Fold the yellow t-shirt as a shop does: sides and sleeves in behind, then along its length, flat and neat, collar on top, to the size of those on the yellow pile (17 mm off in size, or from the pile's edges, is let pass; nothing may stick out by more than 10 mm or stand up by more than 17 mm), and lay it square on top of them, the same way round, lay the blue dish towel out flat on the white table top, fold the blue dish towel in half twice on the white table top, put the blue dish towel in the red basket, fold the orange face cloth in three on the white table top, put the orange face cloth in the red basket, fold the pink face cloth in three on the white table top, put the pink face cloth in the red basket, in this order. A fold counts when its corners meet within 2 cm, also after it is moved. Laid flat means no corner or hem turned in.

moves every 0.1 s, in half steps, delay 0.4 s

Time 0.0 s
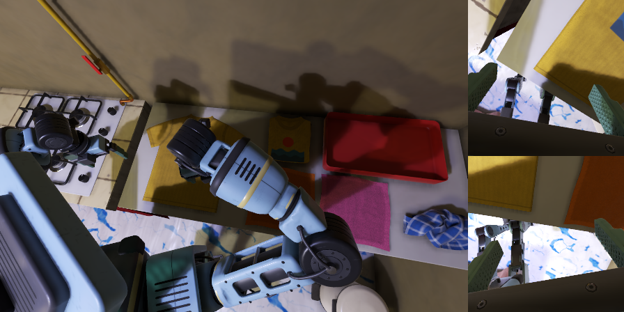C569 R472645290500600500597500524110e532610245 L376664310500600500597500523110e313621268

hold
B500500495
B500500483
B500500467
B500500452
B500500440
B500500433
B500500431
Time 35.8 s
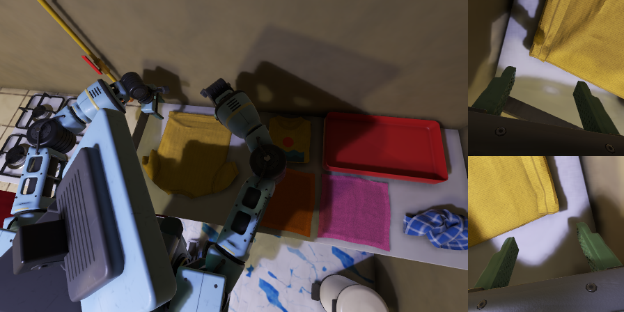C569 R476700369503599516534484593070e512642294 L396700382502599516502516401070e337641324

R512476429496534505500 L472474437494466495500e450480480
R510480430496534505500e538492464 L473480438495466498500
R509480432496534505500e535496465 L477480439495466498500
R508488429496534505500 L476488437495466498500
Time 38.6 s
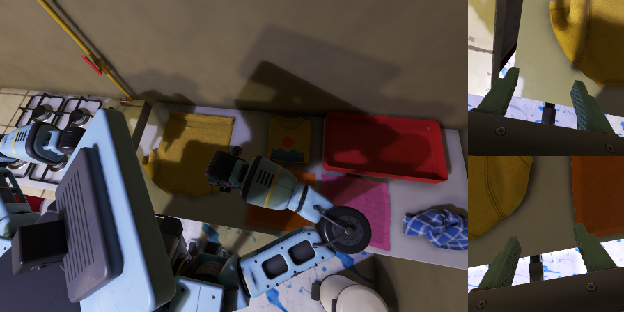C569 R480687291500600500599500483063e548634255 L370687314500600500599500484063e294633304

R490556531502500501493 L495558522e506524505
R495540522e493516515 L496542514500502500493e505520504
R497518512502500501493 L499516508e504508502
L499502502503500499493
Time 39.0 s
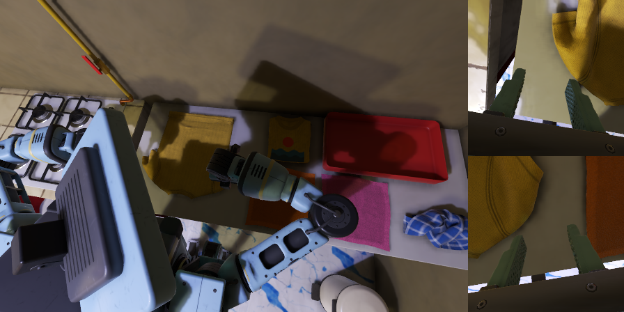C569 R479699298500600499599499484050e545640262 L370699319500600500599500484049e294639305

R498500499500500500493 L500500500
L501502498500500500493
R500500500500500500493
L500500500500500500493
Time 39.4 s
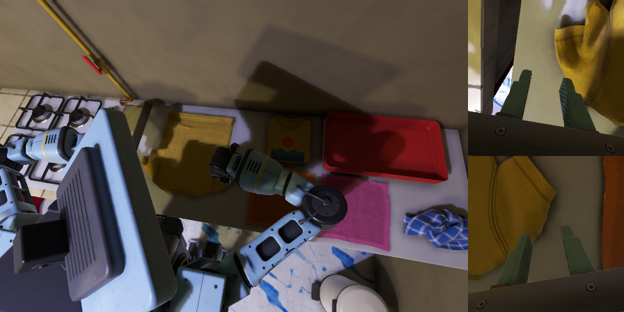C569 R477710304500600500599500484036e542643266 L369710323500600499599500483035e295643306

R501500498500500500493
L500500500500500500495
R500500500500500500495
L500500500500500500497
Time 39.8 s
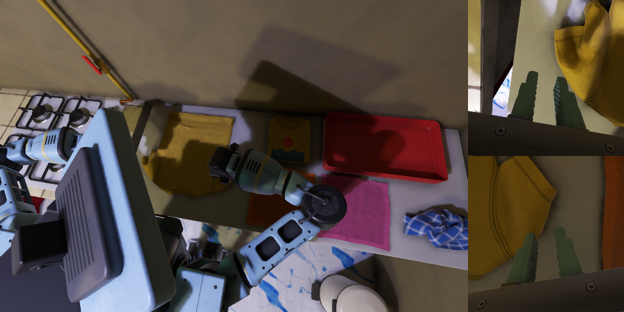C569 R477710304500600500599500484021e542643266 L369710323500600500599500484021e295643305

R500500500500500500497
hold
R495500502 L506500501
R482504510 L523502502
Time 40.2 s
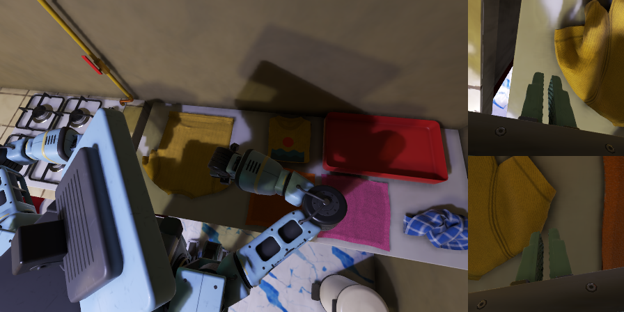C569 R477710304500600500599500484008e542643266 L369710323500600500599500484008e295643305

R465508519 L544506505
R450510528 L563510506
R442512531 L573512509e568502544
R440514532 L575516508
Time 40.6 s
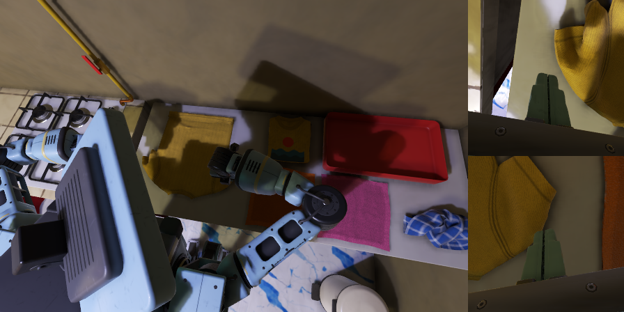C569 R476710304500600500599500484001e542643266 L369710323500600500599500484000e295643306

R442524531 L572524506
R452538529 L560538507
R463548523e464522530 L542548508
R479544512 L524544506
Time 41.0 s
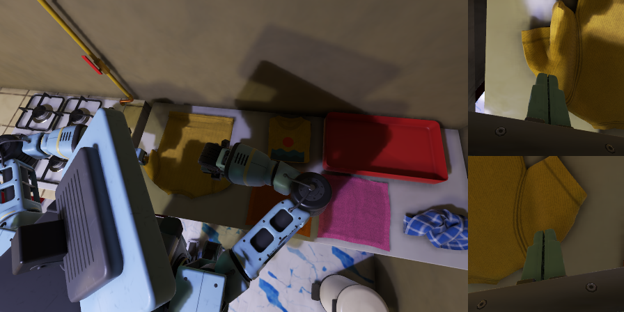C569 R467712309501600500599499484001e534645276 L382712324500600500599500484000e306644313

R490530507 L510532502
R497514501
L500504500
hold
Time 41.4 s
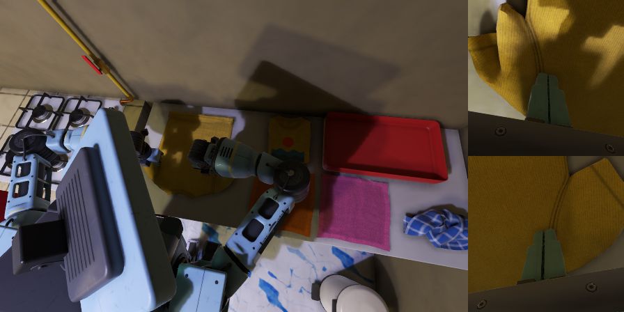C569 R456719315501600500599499484001e525649285 L394719326500600500599500484000e319649319

hold
hold
hold
R500502500 L500502500
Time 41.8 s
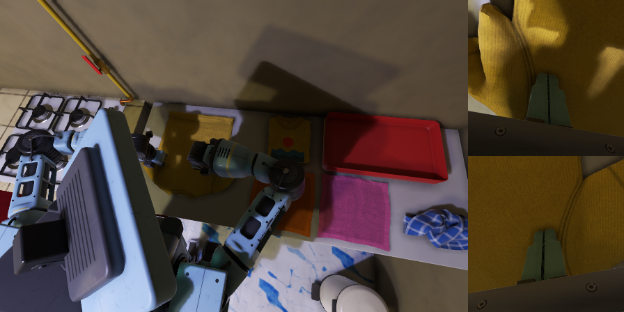C569 R455723316500600500599500484001e523651286 L396723326500600500599500484000e321652320

hold
R500502500 L500502500
R500502500
L500502500
R500502500
L500502500
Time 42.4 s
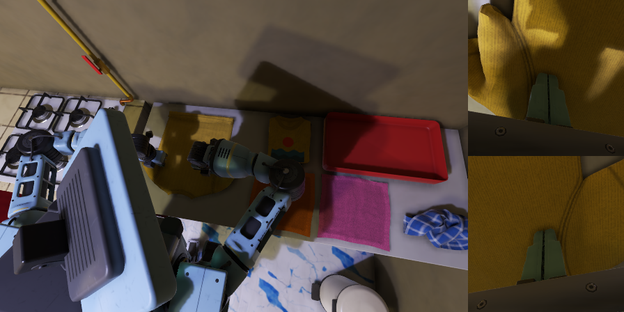C569 R455724316500600500599500484001e523651286 L396724326500600500599500484000e321652320

hold
hold
hold
R504502500 L496500498
R511502496 L490502498
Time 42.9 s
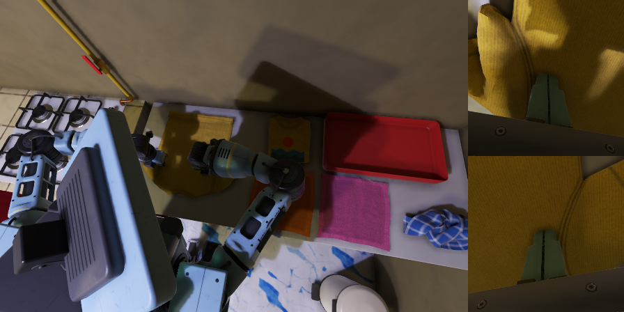C569 R455724316500600500599500484001e523652286 L396724326500600500599500484000e321652320

R517502492 L483502499
R522502490 L479502497
R525502489 L476502496
R525502489 L475502497
R525502489 L475502497
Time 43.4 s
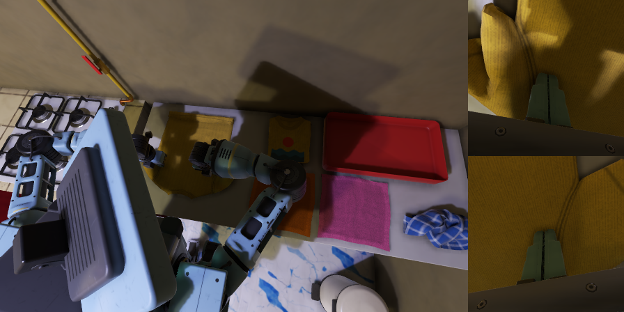C569 R457724316500600500599500484001e524652286 L394724326500600500599500484000e320652319

R524502491 L476502496
R525502489 L477502496
R525502489 L475502497
R525502489 L475502497499500502500
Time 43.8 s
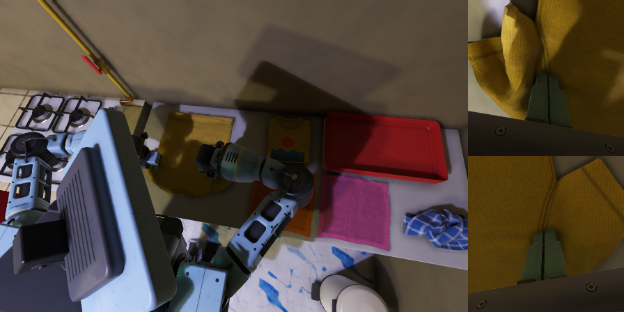C569 R462725313500600500599500484001e528652282 L389725325500600500599500484000e315652318

R525502489 L475502497
R526502490 L475502497
R526502490 L473502497
R525502489 L475502497
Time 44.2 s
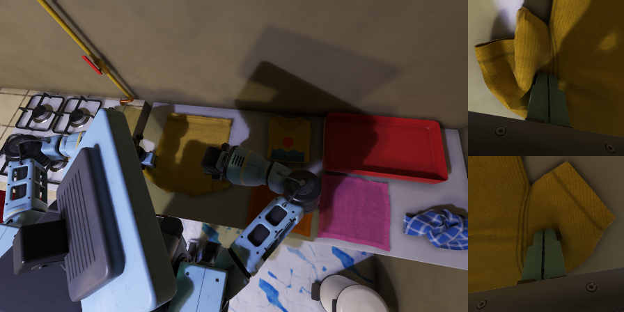C569 R467725311500600500599500484001e533652278 L384725325500600500599500484000e311652315

R525502487498500499500 L475502497
R527502488 L475502497
R529502489 L473502497
R526502490 L475502497
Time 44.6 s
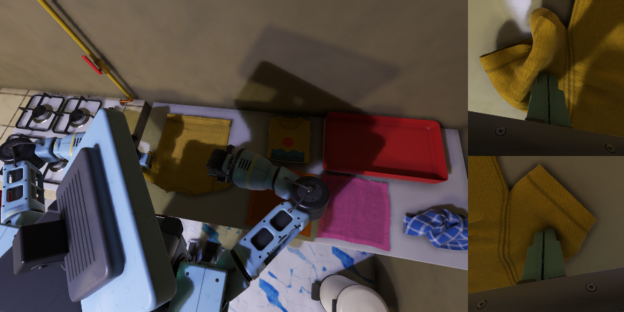C569 R471725309500600501599500484000e537651273 L380725324500600500599500484000e306652313

R526502490 L475502497
R525502489 L475502497
R525502489 L475500497
R525500489 L475500497
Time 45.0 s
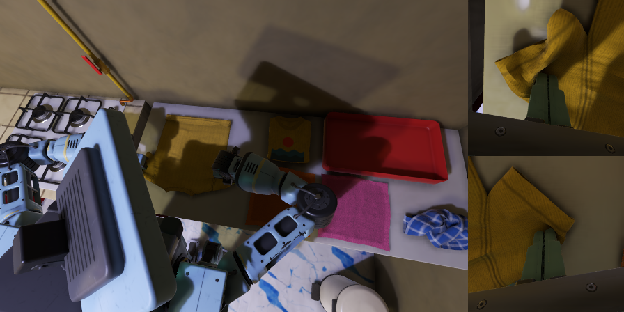C569 R477724307500600500599500484001e540651269 L374725323500600500599500484000e301651310

R525500489 L475502497
R519500491 L481502498
R513502495 L487500499
R507502499 L492500499
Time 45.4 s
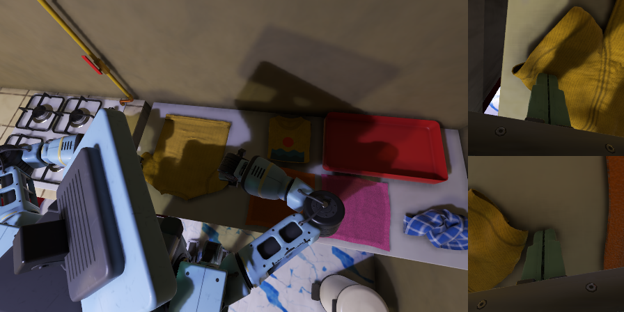C569 R482725304500600500599500484001e544651264 L369725323500600500599500484000e297651307

hold
R500500500
hold
R500498500
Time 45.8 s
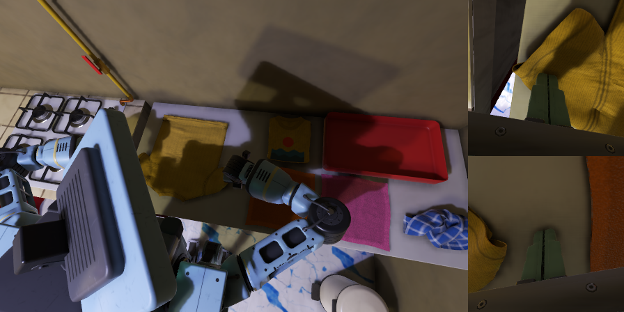C569 R486725302500600500599500484001e546651259 L365725322500600500599500484000e293651304

R496486500
R490470502
R471462507
R449466510499500502500
R438486511
R437510513e461502557
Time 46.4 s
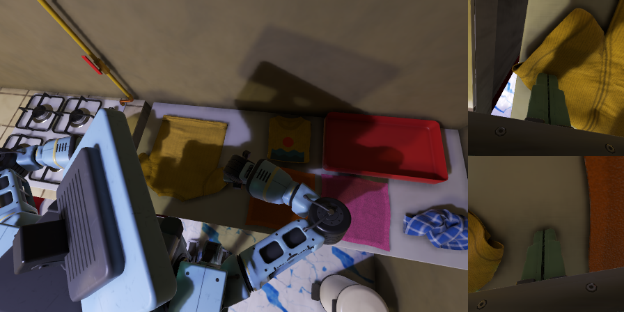C569 R486725302500600500599500484001e546650259 L365725322500600500599500484000e293651303

R454526510e470510541
R477530507e485516519
R495522502e496512505
R500510500
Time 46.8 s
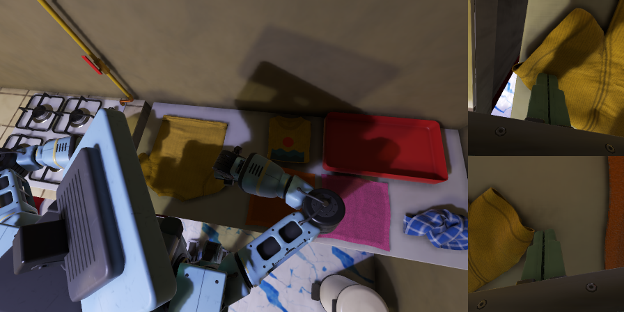C569 R479717304500600500599500484001e542649266 L365725322500600500599500484000e293651303

hold
hold
hold
L500502500
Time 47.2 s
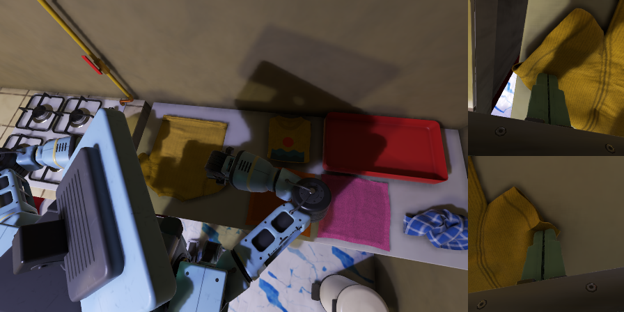C569 R470723306500600499599500484001e537651272 L365725322500600500599500484000e293651303

R500502500
R500504500 L500502500
R500504500 L500504500
R500504500
L500502500
R500504500
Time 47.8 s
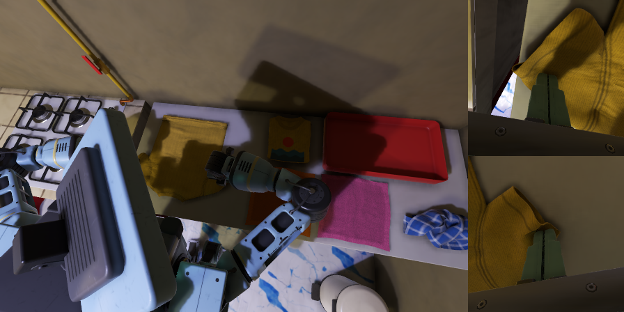C569 R471723306500600499599500484001e537651272 L365725322500600500599500484000e293651303

hold
R500504500
hold
hold
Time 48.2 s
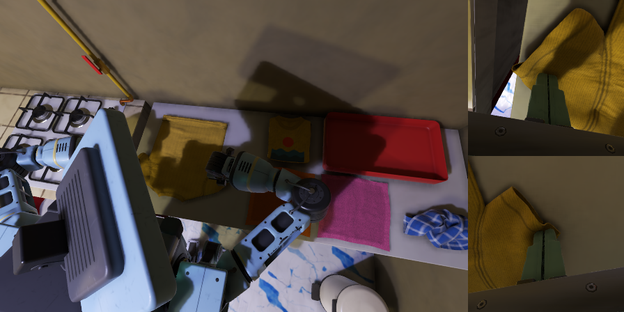C569 R471724306500600499599500484001e537652272 L365725322500600500599500484000e293651303

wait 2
R503502497
R508502493
R510504487 L500504500
R515502482
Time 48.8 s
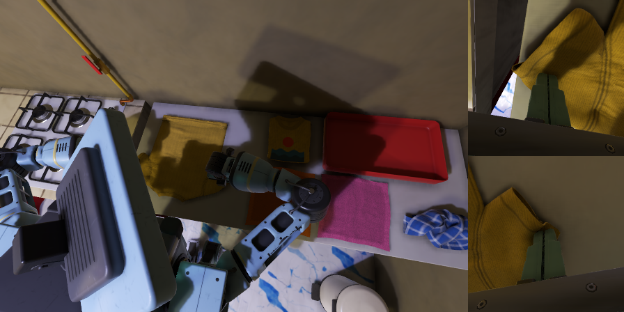C569 R471725306500600500599500484001e537652272 L365725322500600500599500484000e293651303

R518502480 L500502500
R518504480501500498500
R517502481 L503502497
R520502485 L509502495
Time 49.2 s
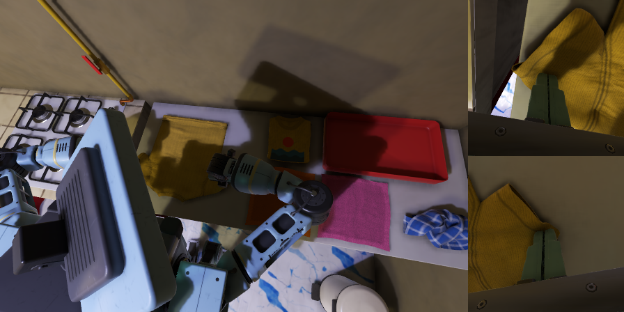C569 R472725304499600500599501484001e538652271 L365725322500600500599500484000e293651303

R522502486 L512504492
R522502486 L515502491
R522502486 L517502488
R521502488 L521504488
